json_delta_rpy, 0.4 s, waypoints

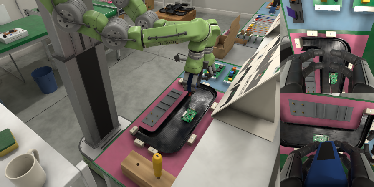R 531 100 934, 0 0 -100, -13 99 0, 35, tips 18 -26 146, 18 25 146, -18 27 146, -18 -24 146. L 511 265 875, 0 0 -100, 100 1 0, 12, tips 18 14 131, 18 -14 131, -18 -14 130, -18 14 130. Base. Camera 798 -567 1477, -50 58 -64, 79 61 -7

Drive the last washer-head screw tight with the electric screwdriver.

{"right": {"position": {"x": -0.1, "y": -35.4, "z": 5.4}, "rotation": {"roll": -0.1, "pitch": 0.1, "yaw": -3.9}, "grip": 0.16, "thumb": {"thumb_x": 0.2, "thumb_y": 26.8, "thumb_z": -10.3}, "index": {"index_x": 1.0, "index_y": -33.9, "index_z": -15.2}, "middle": {"middle_x": 1.0, "middle_y": -37.4, "middle_z": -17.1}, "ring": {"ring_x": 1.0, "ring_y": 34.2, "ring_z": -14.9}}, "left": {"position": {"x": 0.0, "y": -0.1, "z": -0.2}, "thumb": {"thumb_x": 0.0, "thumb_y": -0.5, "thumb_z": 0.2}, "index": {"index_x": 0.0, "index_y": 0.2, "index_z": 0.0}, "middle": {"middle_x": 0.0, "middle_y": 0.4, "middle_z": 0.1}, "ring": {"ring_x": 0.0, "ring_y": -0.1, "ring_z": 0.0}}, "base": {"forward": 0.1, "left": 0.0, "turn_left": 0.0}}
